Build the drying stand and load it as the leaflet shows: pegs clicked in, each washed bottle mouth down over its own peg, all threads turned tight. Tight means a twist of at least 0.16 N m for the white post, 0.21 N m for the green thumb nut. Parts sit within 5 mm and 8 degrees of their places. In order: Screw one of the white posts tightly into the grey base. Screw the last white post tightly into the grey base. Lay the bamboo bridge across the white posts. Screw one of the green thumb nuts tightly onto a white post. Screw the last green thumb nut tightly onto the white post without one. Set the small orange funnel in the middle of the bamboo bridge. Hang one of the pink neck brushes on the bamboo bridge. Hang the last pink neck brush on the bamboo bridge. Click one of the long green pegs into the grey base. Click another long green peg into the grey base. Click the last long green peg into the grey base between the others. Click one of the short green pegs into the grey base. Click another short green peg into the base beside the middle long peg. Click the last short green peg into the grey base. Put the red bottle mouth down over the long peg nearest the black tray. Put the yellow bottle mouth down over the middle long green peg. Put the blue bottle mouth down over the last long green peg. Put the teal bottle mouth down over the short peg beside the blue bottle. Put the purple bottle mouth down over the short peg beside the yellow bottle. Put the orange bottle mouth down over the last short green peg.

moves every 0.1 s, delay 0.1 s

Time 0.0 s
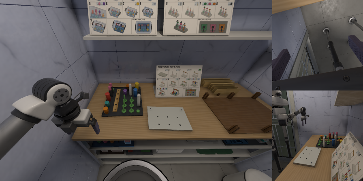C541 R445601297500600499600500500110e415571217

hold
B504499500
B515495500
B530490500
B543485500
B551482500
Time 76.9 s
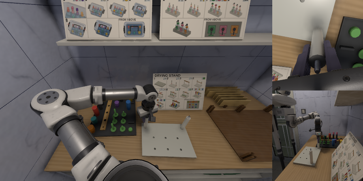C541 R517633330500600499402500480024e432563301

R500500500500552500500
R500500499500552500500e497513501
R499500500500552500500
R499500500500552500500
R499500500500551500500
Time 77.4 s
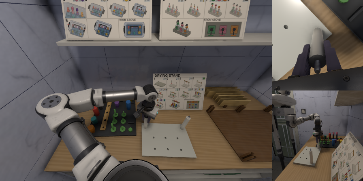C541 R517633330500600499429501570024e431568302

R499500500500551500500
R499500500500552500500
R499500500500552500500
R499500500500551500500
R499500500500551500500e499508500
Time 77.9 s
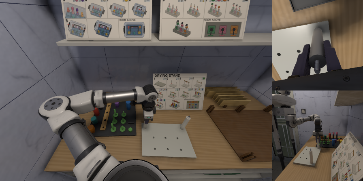C541 R517633330500600499528501596024e431571303

R499500500500552500500
R499500500500552500500
R499500500500552500500
R499500501500552500500
R499500501500551500500e499508500
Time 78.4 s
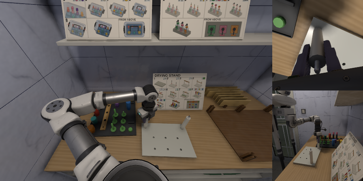C541 R517633330500600499592501540024e431574303

R499500501500551500500
R500500501500552500500
R500500501500552500500
R500500501500552500500
R500500500500551500500e499508500
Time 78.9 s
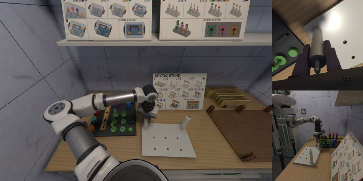C541 R517633330500600499584500446024e431578303

R500500500500548500500
R500500500499530500500
R500500500500511500500
hold
hold
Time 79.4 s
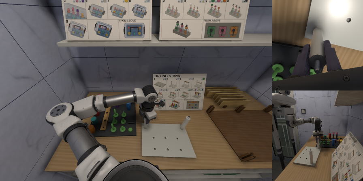C541 R516634330500600499543500410024e431580303

R500500500500500500510
R500500500500500500509
hold
hold
R500500500499496500500
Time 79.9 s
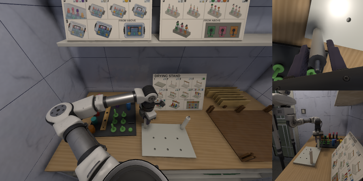C541 R516634330500600499543500409034e431580303

R500500500499478500500
R500500500500459500500
R500500500501450500500
R500500500500448500500
R500500500500448500500
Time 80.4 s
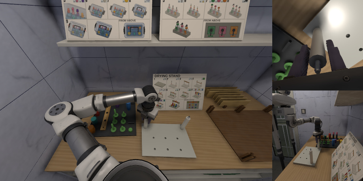C541 R516634330500600499591500460033e431578303

R500500500500449500500
R500500500500449500500
R500500500500448500500
R500500500499448500500
R500500500499449500500e500499500
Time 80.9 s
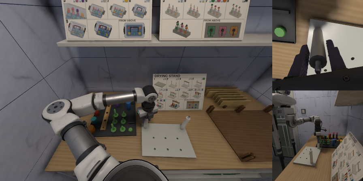C541 R516634330500600499585501553033e431575303

R500500500500449500500
R500500500500448500500
R500500500500448500500
R500500500500452500482
R500500500500470500500
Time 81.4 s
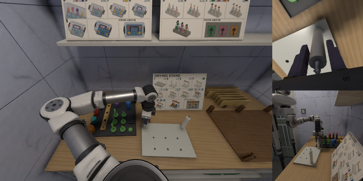C541 R516634330500600499505501600033e431572302

hold
hold
hold
hold
R500500500500521500500
R500500500500542500500
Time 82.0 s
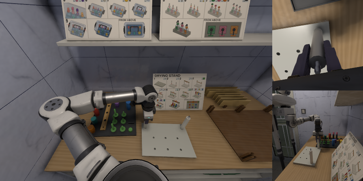C541 R516634330500600499509501600024e431572302

R500500500500549500500
R500500500500550500500
R500500500500550500500e500509501
R500500500500548500500
R500500500500537500500
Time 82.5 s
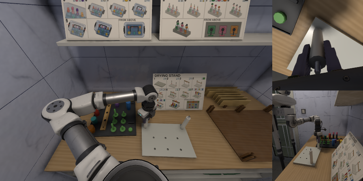C541 R516633330499600499585501553024e431575303

R500500500500526500500
R500500500500521500500
R500500500500519500500
R500500500500519500500
R500500500500519500500
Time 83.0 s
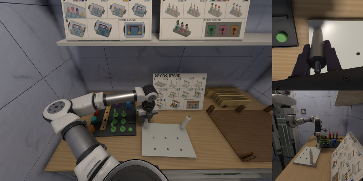C541 R516633330499600499599501513024e431576303

R500500499500514499500
R500500500500496500500
hold
hold
hold
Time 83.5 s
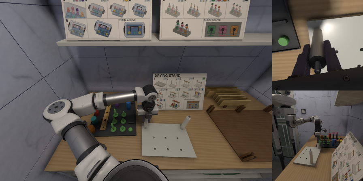C541 R517633330499600499600501509024e431576303

hold
R500500500500504500500
R500500500500508500500
R500500500500510500500
R500500500500510500500
R500500500500507500500
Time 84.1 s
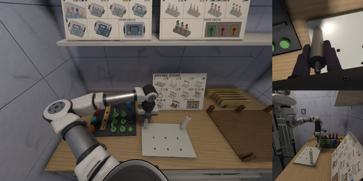C541 R517633331499600499600501496024e431576303

hold
hold
R500500500500501500515
hold
hold
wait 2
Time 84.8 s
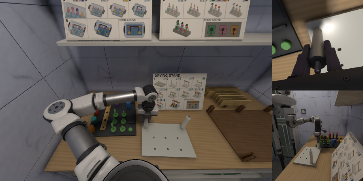C541 R517633331499600499600501494038e431576303

hold
hold
hold
R500490500
R500478500
R499464500
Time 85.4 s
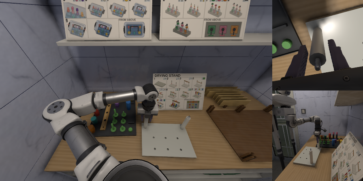C541 R517629330499600499600501494039e431574303

R497456501500500500503
R489455505
R479460510500499500506
R466477516
R457495519500499501504e482495474
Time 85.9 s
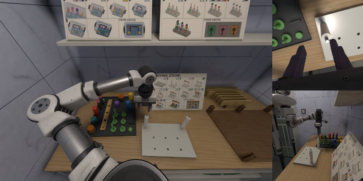C541 R507608335500600500600500495045e427565297

R454507521500498501500e481500473
R453512521500498500503e484506475
R454515521500498500500e486513478
R454514521500498501504
R454513521
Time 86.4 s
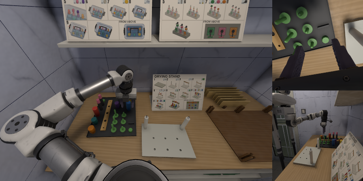C541 R483616346500600499600500498056e419571284

R454514520501499500504
R454514520501498500500
R454515520500498501503
R456517520500498501500
R458522519
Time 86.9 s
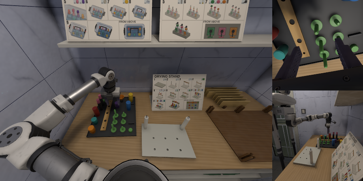C541 R458624357500600499600500501063e416576278

R465530516501499501500
R473537513501499501500
R483538508
R492535504500500500503
R498526502
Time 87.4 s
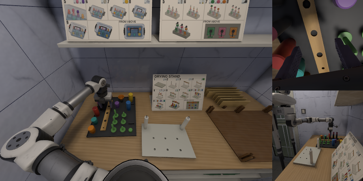C541 R445643363500600499600500502063e416585278

R500517501
R500509500
hold
hold
hold
hold
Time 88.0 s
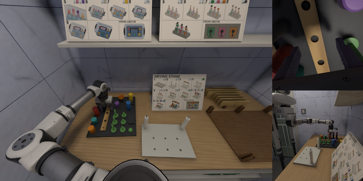C541 R445648363500600499600500502066e416587278

hold
R501507500
R501515500501500500497
R501521500
R501522500
R501518500500500499500
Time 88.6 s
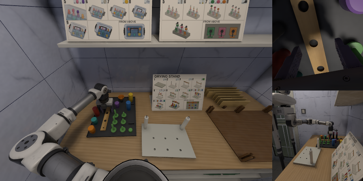C541 R445656363500600500600500502063e417591278

R500512501e501510499
R499506500
hold
hold
R500500500500500500463
hold
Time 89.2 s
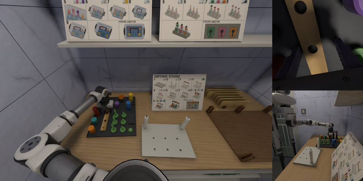C541 R445659363500600500600500502063e417593278

hold
hold
hold
hold
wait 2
R501489500
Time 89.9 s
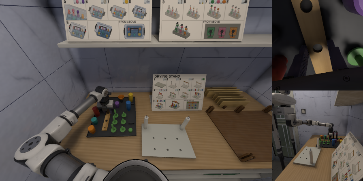C541 R445659363500600500600500502035e417593278

R501477500
R501463500
R503454499500499500500
R510451496500496500500
R519453494500492500500
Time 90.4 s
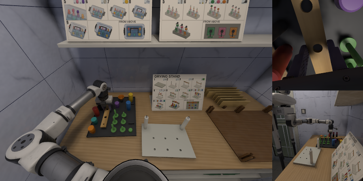C541 R447642363500600500600500504035e416583278

R528459491499488500500
R537466488499484500500e503486507
R543473487500482500500e504487508
R545477486500481499500e506486511
R546479485499481499500e507486513
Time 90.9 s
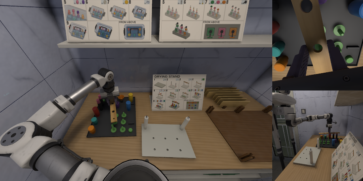C541 R465622357499600500595501531035e418573281

R547481485499480499500e508487515
R547483485500480500500e510486517
R547485485500480500500e512483518
R547487485500480499500
R547489484499480499500
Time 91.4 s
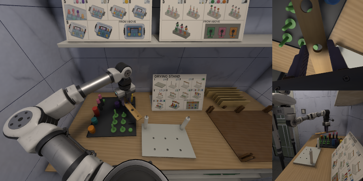C541 R490612348499600500577501564035e424565291

R547491485499481499500
R547493485500481499500
R546496485500480500500
R546498485500480500500
R547500485500480499500
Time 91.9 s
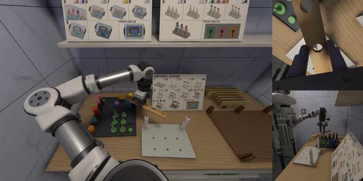C541 R516609340499600499548501588035e436555304

R547501485500480499500
R546502485500480499500
R544504485500481500500e533502527
R539508487500484500500e530509526
R532512490500487499500
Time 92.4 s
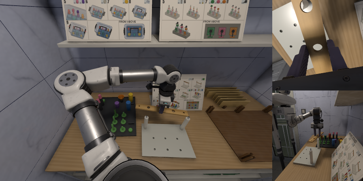C541 R540610332499600499514501599035e454552317

R520513494500491499500
R509512497500496500500
R502508499
hold
hold
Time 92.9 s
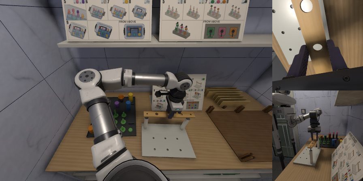C541 R548616329499600499503501600035e459553320

hold
R500501500
R500503501
R500505501
R500506500
R500506500
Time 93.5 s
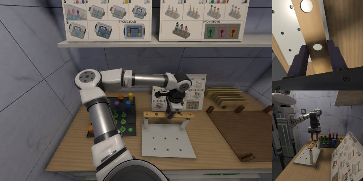C541 R548618329499600499503501600035e459554321

R500505500
R500505500
R500505500
R500505500
R500505500
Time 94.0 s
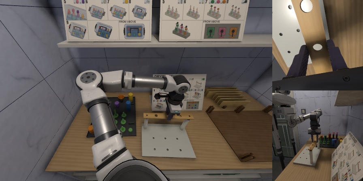C541 R548620329499600499503501600035e459555321

R500505500
R499505500
R499505500
R500505500
hold
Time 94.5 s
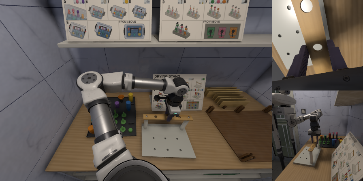C541 R548623329499600499503501600035e459556322

hold
R500501500500500500515
hold
hold
hold
hold
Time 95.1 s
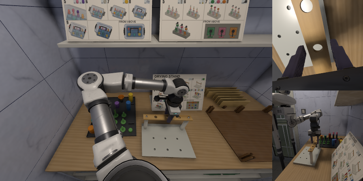C541 R548624329499600499503501600050e459556322

R500500500
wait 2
R499490501500499500500
R495480504500495500497
R482480514500482500500
R469486524500468500500
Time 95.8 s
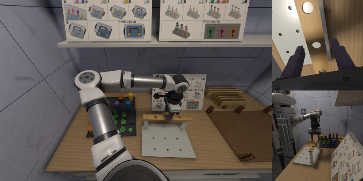C541 R544618332499600499491501600050e456553319

R462494530500461500500
R460500531500459500500
R459502532500458500500e477502482
R459502532501457500496e478514487
R459502532501457501500
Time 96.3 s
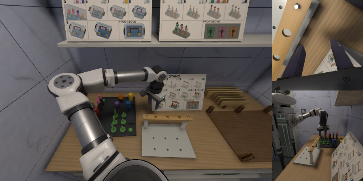C541 R523617349500600499423501564043e442553309

R459503531500458500500
R459503530500458500500
R459504530501458500497
R459505529501458501500
R460506527500458501500
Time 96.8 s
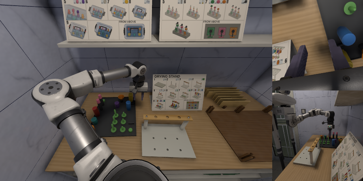C541 R500619366500600499401500488040e437552303

R460507525500458500500
R460508524501458500500
R460510522501458501500
R460511521501458501500
R460513519501457500500
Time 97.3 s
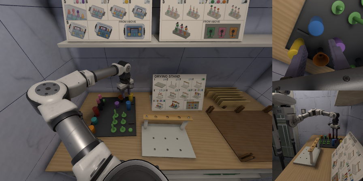C541 R479624379500600499440499420040e435553301

R461514517500457500497
R461515516500458500500
R461516515501458500500
R461517513501458500500
R461518513500458500500
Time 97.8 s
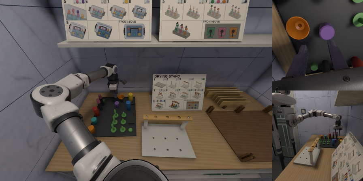C541 R457632387501600499516499401037e434557302

R461518513500458500500
R462518512501458501500
R462518511501458501500
R462518512500459500500
R467516511500464500500
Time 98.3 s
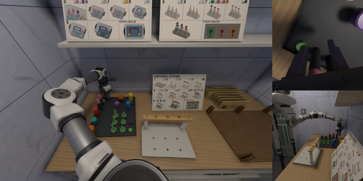C541 R436642394500600499582499443037e435565306

R473513509500470500500
R480509506501477501500
R486506504501485501500
R493503502500493500500
R498501501500498500500
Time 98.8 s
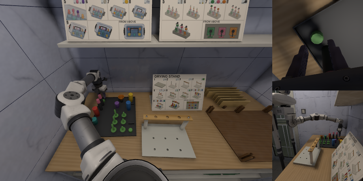C541 R426647397500600499597499478037e438570310

hold
hold
R500507500
R501515500500501500500
R501520500
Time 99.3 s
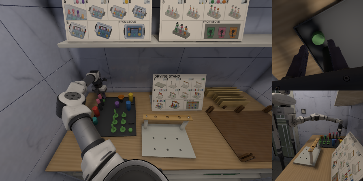C541 R427650397500600500597500477037e438571310

R500521500
R500517500
R500512499
R500506500
hold
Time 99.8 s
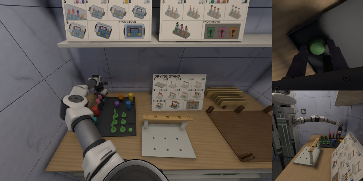C541 R427658397500600500597500477037e438576311

hold
R500500500500500500481
hold
hold
hold
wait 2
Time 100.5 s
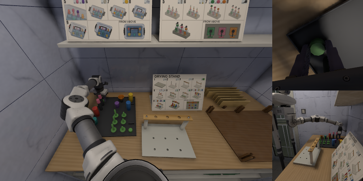C541 R427658397500600500597500477029e438576311

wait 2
R500489500
R501476499
R503461499500501500500
R508454498499503500500
R520455495499506500500
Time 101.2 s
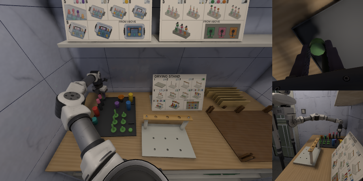C541 R428643397500600500597500475029e438567309

R532462492500510500500e495474487
R542472490500513499500e496478488
R549483488499515499500
R552490487499516500500
R552492487500516500500
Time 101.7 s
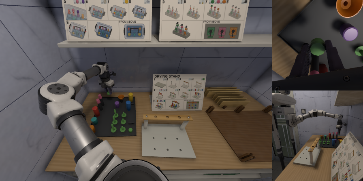C541 R451629391499600499588500452029e437554303

R552492487500516499500
R553492487499517499500
R553492487499517500500
R552492486500516500500
R551492485500516499500
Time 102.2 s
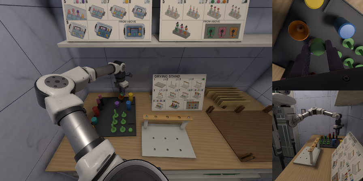C541 R479625383499600500569500427029e441547304

R551493483500516499500
R551493481500516500500e507502508
R550492480499515500500e506508510
R549493480499515499500e510504511
R549493479500515499500e514498511
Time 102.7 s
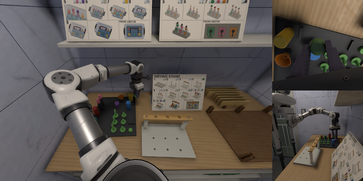C541 R507621373500600499544499410029e446547309

R549492476500515500500e516495511
R548493475500515500500e515504514
R547493474500515500500e514511516
R546493473499515500500
R546493472499515500500
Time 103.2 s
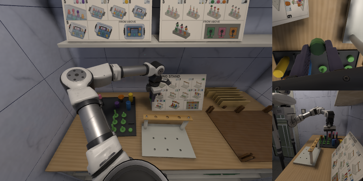C541 R533617359499600499517500401029e455548316

R546493471500514499500
R546493471500514499500
R545493471500514500500
R545493471500514500500
R545493471500514500500e534500513
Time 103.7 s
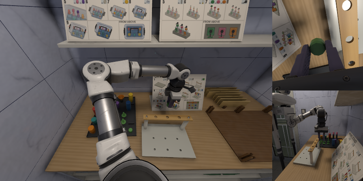C541 R558613343499600500490500401029e470545323

R545494471499515499500
R544496472499514499500
R539500475500512500500
R532505479500510500500
R520510487500506499500
